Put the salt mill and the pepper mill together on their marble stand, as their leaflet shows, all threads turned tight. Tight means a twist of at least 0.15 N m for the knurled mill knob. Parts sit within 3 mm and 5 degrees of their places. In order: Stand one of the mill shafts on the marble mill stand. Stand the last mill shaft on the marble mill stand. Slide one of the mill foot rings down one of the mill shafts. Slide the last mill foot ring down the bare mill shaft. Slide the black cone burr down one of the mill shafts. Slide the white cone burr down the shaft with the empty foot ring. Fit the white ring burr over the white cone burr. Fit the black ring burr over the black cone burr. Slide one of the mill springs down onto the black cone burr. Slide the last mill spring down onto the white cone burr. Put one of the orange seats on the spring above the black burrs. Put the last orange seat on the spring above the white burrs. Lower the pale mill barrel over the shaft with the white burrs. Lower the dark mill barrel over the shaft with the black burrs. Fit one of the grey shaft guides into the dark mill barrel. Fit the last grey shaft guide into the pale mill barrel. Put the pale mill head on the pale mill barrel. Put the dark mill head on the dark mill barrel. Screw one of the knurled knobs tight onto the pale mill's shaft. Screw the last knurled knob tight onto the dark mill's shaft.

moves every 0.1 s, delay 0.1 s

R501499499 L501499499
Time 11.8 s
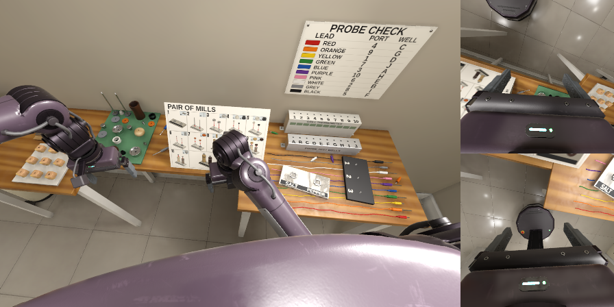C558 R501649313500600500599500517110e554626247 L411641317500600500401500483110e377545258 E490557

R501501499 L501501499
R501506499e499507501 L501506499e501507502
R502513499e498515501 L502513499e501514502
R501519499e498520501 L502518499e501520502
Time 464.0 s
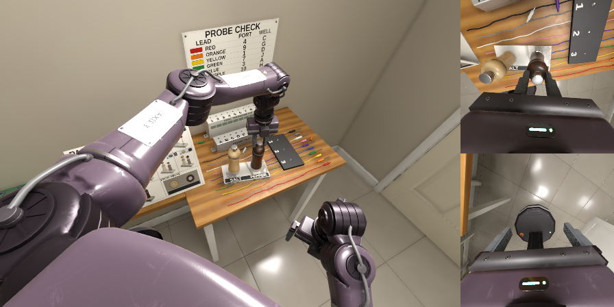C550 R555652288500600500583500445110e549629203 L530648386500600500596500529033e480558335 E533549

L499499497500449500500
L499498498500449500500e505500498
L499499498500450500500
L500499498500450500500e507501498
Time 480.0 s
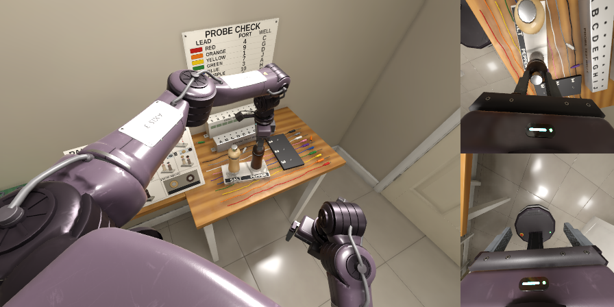C550 R555652288500600500583500445110e549629203 L530648386500600500482500598033e480559335 E533549

L499498498500450500500e506501498
L499499497500450500500
L499500497500449500500e506501499
L499500497500449500500
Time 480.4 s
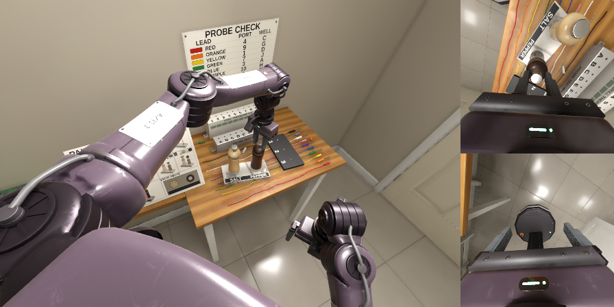C550 R555652288500600500583500445110e549629203 L530648386500600500418500558033e480559335 E533549

L500498498500450500500e506501497
L499499497500449500500
L499498498500451500500
L498499497500462500500
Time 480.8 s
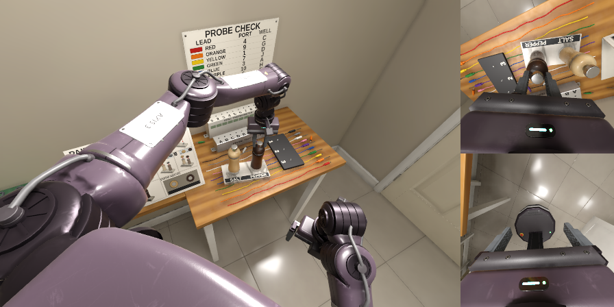C550 R555652288500600500583500445110e549629203 L530648386500600500401500484033e480560335 E533549

L499499497500475500500
L499499497500488500500
hold
hold
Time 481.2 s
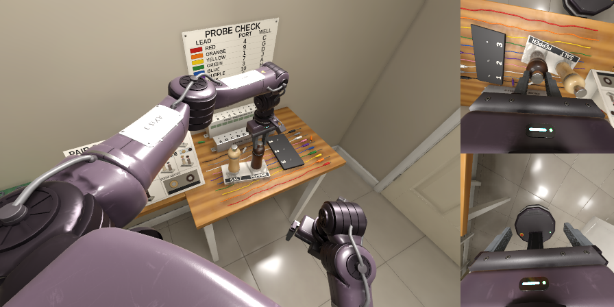C550 R555652288500600500583500445110e549629203 L530648386500600500411500454033e480561335 E533549

L499499498500500500482
hold
hold
hold
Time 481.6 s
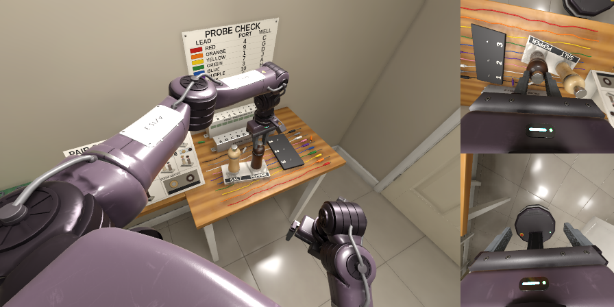C550 R555652288500600500583500445110e549629203 L530648386500600500411500454033e480561334 E533549

hold
hold
hold
hold
L499499497500513500500
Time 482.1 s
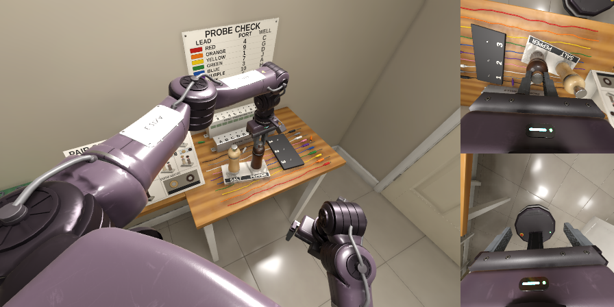C550 R555652288500600500583500445110e549629203 L530648386500600500411500454023e480561334 E533549

L499499497500527500500
L499499497500538500500
L499499497500546500500e504493498
L499499497500550500500
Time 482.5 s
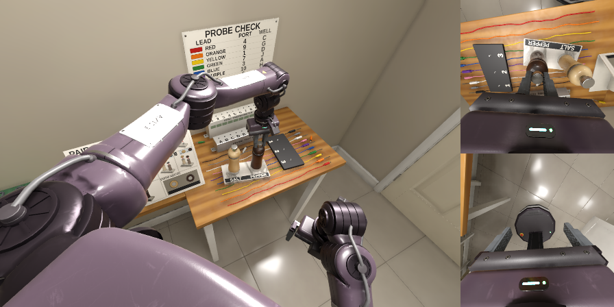C550 R555652288500600500583500445110e549629203 L530648386500600500400500497023e480559335 E533549

L499499497501551500500
L499499497501551500500
L499499498500551500500
L499499498500551500500
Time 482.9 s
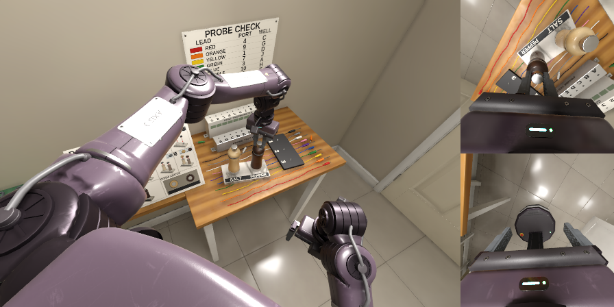C550 R555652288500600500583500445110e549629203 L530648386501600500427501569023e479556335 E533549

L500499498501551500500e507490498
Re500499502 L500499498501551501500
L499499498501551501500
L499499498501550500500e502500499
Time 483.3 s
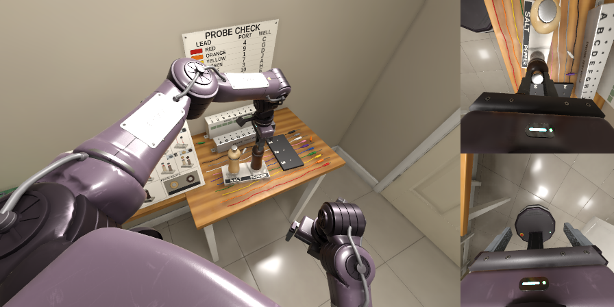C550 R555652288500600500583500445110e549629203 L530649386500600500497500600023e480552335 E533549

L499499499500550500500
L499499499500551500500e506503498
L499499498501551500500e502505500
L499499498501551500500
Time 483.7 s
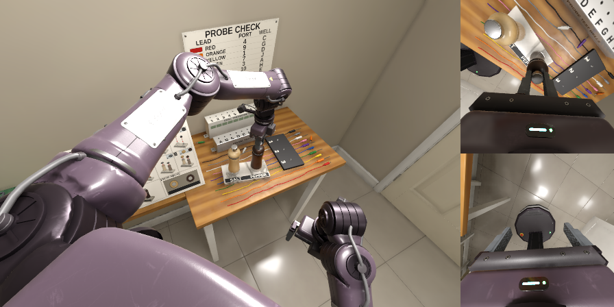C550 R555652288500600500583500445110e549629203 L530649386500600500568500573023e480552335 E533549

L499499498500551500500e505502498
L499499498500551500500e504505498
L499499498500551500500e504506498
L499499498500551500500
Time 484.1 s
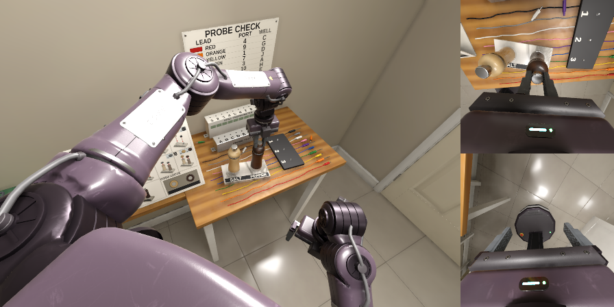C550 R555652288500600500583500445110e549629203 L530648386500600500600500504023e480552335 E533549

L499499498500551500500e506502498
L499499498500551500500
L499499498500551500500e505504498
L499499497501551500500e503505500
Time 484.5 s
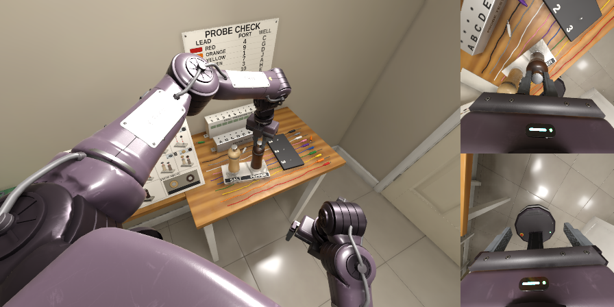C550 R555652288500600500583500445110e549629203 L530648386500600499573499432023e480552335 E533549

Re500498502 L499499498501550500500e504505499
L499499498500551500500
L499499498500551500500e506502499
L500499498501551500500e504504499
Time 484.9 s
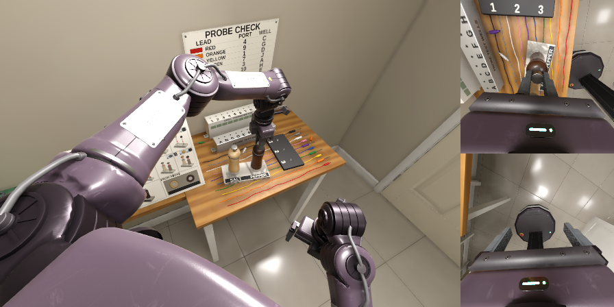C550 R555652288500600500583500445110e549629203 L530649386500600500505500400023e480552335 E533549

Re500500503 L500499498501549500500
L500499498500538500500
L500499498500525500510
L500499498500513500509
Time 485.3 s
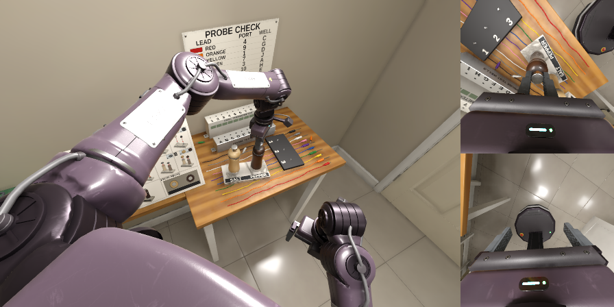C550 R555652288500600500583500445110e549629203 L530649386500600500444500417023e481550335 E533549

hold
hold
hold
L499499498
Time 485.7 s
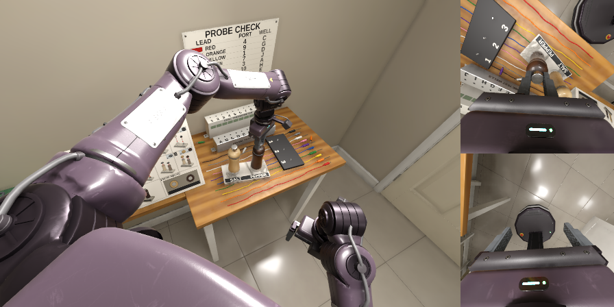C550 R555652288500600500583500445110e549629203 L530649386500600500438500421033e481550335 E533549

L499499498500498500500
L499499498500487500500
L500499498500475500500
L499499498500463500500
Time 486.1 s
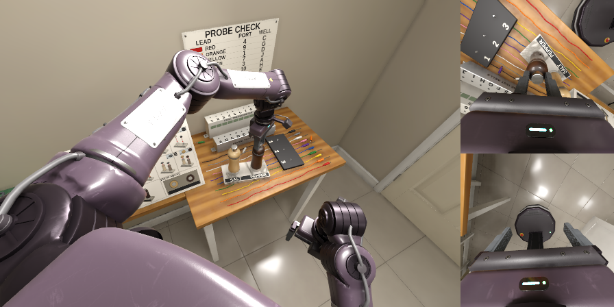C550 R555652288500600500583500445110e549629203 L530649386500600500450500414032e480551335 E533549

L499499498500454500500
L499499498500451500500
L499499498500450500500
L499499498500450500500
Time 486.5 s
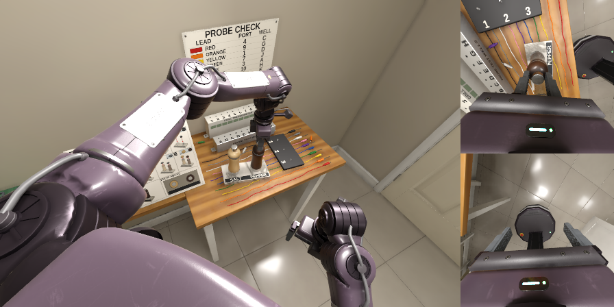C550 R555652288500600500583500445110e549629203 L530649386500600500516500401032e480555335 E533549

L499500497500450501500
L499499498500450501500
L500499497500450500500
L499499497500450500500e503504498
